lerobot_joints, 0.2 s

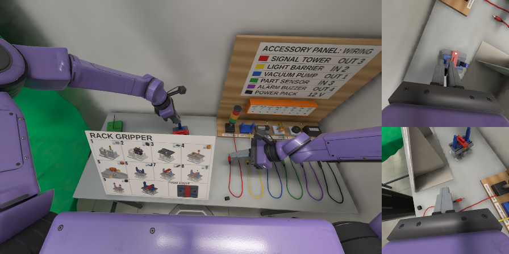R joints 151 46 -6 140 -150 17 -144, 343 -162 987, 15 69 -71, 98 -21 0, 0. L joints 124 20 34 101 133 36 -49, 514 74 981, 8 -34 -94, -97 -24 1, 12. Torso joints 835. Base. Head 1 58. Camera 120 2 1537, 54 1 -84, 3 -100 0
{"right_j1.pos": 150.7, "right_j2.pos": 45.7, "right_j3.pos": -6.2, "right_j4.pos": 139.7, "right_j5.pos": -150.2, "right_j6.pos": 17.1, "right_j7.pos": -144.4, "right_grip.pos": 0, "left_j1.pos": 124.4, "left_j2.pos": 20.0, "left_j3.pos": 33.6, "left_j4.pos": 100.6, "left_j5.pos": 132.6, "left_j6.pos": 35.8, "left_j7.pos": -48.8, "left_grip.pos": 13, "t1.pos": 835.5, "forward.pos": 0.0, "left.pos": 0.0, "turn_left.pos": 0.0, "pan.pos": 1.5, "tilt.pos": 57.5}

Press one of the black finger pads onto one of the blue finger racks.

{"right_j1.pos": 150.7, "right_j2.pos": 45.7, "right_j3.pos": -6.2, "right_j4.pos": 139.7, "right_j5.pos": -150.2, "right_j6.pos": 17.1, "right_j7.pos": -144.4, "right_grip.pos": 0, "left_j1.pos": 124.4, "left_j2.pos": 20.0, "left_j3.pos": 33.5, "left_j4.pos": 100.7, "left_j5.pos": 132.6, "left_j6.pos": 35.8, "left_j7.pos": -48.8, "left_grip.pos": 0, "t1.pos": 835.5, "forward.pos": 0.0, "left.pos": 0.0, "turn_left.pos": 0.0, "pan.pos": 1.5, "tilt.pos": 57.5}
